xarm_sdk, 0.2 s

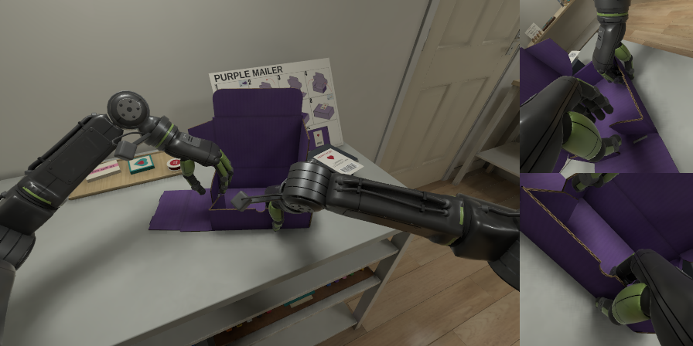R 484 69 17, -1 -1 -100, 90 43 -1, 0, tips 16 40 124, 21 52 124, 4 50 124, -12 47 122, -27 50 109. L 485 218 97, 3 -13 -99, -29 95 -14, 31, tips 15 -24 124, 21 -71 126, 4 -69 126, -12 -70 121, -28 -72 109. Base. Head 13 37. Camera 104 19 458, 77 18 -61, 22 -97 0
right.set_servo_cartesian([483.7, 69.1, 16.6, -179.2, 0.2, 115.5])
right.set_gripper_position(0)
right.move_thumb(15.7, 39.6, 123.6)
right.move_index(21.1, 52.3, 124.3)
right.move_middle(4.1, 50.0, 123.8)
right.move_ring(-12.4, 47.5, 121.8)
right.move_little(-27.3, 50.0, 109.3)
left.set_servo_cartesian([485.4, 217.7, 96.8, -172.1, -0.4, -163.2])
left.set_gripper_position(274)
left.move_thumb(14.9, -24.1, 124.4)
left.move_index(21.4, -70.7, 125.7)
left.move_middle(4.0, -69.4, 125.6)
left.move_ring(-12.4, -69.5, 121.3)
left.move_little(-27.9, -72.2, 109.0)
base.move(0.0, 0.0, 0.0)
head.move(12.9, 37.4)

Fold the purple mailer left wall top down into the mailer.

right.set_servo_cartesian([481.7, 68.9, 3.9, -178.3, 0.4, 115.6])
right.set_gripper_position(2)
right.move_thumb(19.4, 72.6, 106.0)
right.move_index(19.6, 36.2, 116.6)
right.move_middle(4.7, 43.3, 120.3)
right.move_ring(-12.0, 45.6, 121.0)
right.move_little(-27.4, 50.7, 109.3)
left.set_servo_cartesian([492.3, 259.7, 111.2, -172.4, -0.4, -157.9])
left.set_gripper_position(272)
left.move_thumb(15.5, -24.7, 124.0)
left.move_index(21.1, -70.1, 126.0)
left.move_middle(3.8, -68.7, 124.9)
left.move_ring(-12.5, -69.4, 121.4)
left.move_little(-28.0, -72.3, 109.0)
base.move(0.0, -0.1, 0.0)
head.move(13.0, 37.5)
